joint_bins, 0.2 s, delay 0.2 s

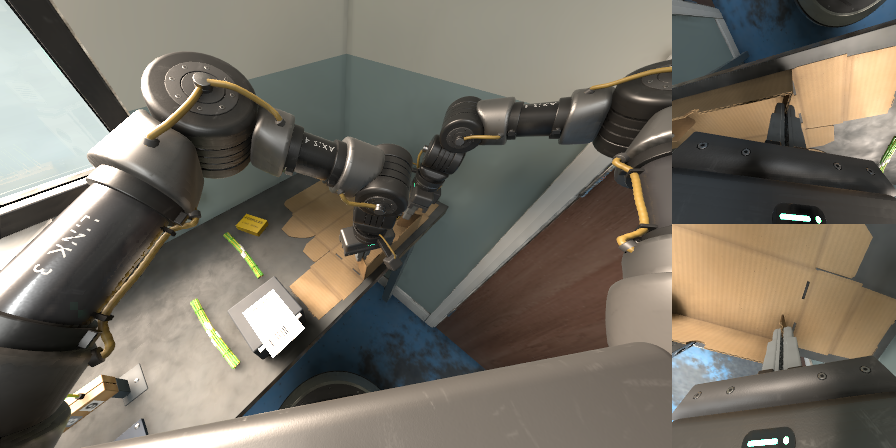R joints 107 40 -120 100 -60 10 -94, 549 -290 63, 6 14 -99, 90 -44 0, 2. L joints 107 -22 -111 89 -67 9 28, 428 -121 62, 14 1 -99, -12 99 0, 2. Torso joints 661. Base. Head -9 49. Camera 127 -11 554, 64 -10 -76, -15 -99 0

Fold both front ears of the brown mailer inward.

126 129 132 126 124 124 158 47 125 130 131 129 121 129 159 46 128 128 128 128 128 128
